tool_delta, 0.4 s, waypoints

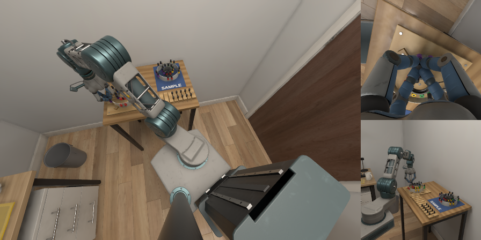R -439 580 457, 1 100 0, 9 0 100, 6, tips 0 -17 156, 11 0 156, 0 8 151, -12 0 157. Base. Camera 652, 0 89 46, 100 0 0

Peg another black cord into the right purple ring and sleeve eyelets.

R501500509500500499494t500517491i473500481m500486490r527500481 B500500500
